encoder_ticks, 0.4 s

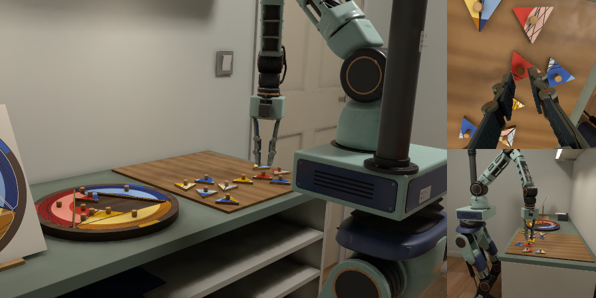R joints -2 40 -34 113 36 38 8, 440 -189 73, 1 0 -100, -89 -46 -1, 24. Torso joints 397. Base. Camera -410 918 410, 66 -72 -22, -73 -68 4
2023,2499,1663,3331,2455,2482,2141,24,397,0,0,2048

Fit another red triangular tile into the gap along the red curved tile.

2024,2502,1663,3329,2457,2480,2144,24,397,0,0,2048
